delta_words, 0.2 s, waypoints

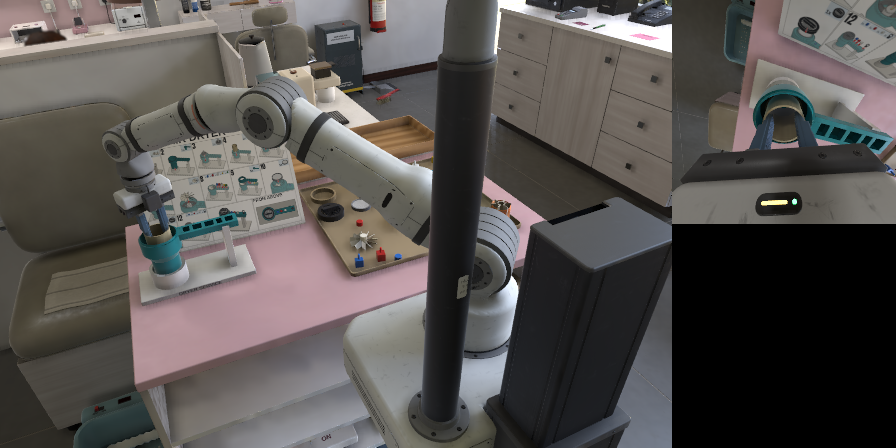R -446 623 930, 2 100 0, 72 -1 69, 30. Base. Camera 771, -4 56 83, 100 6 0

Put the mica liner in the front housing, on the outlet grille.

R right 1 down 28 tipnear 1 ccw 1 tipleft 1 open 3 B500500500
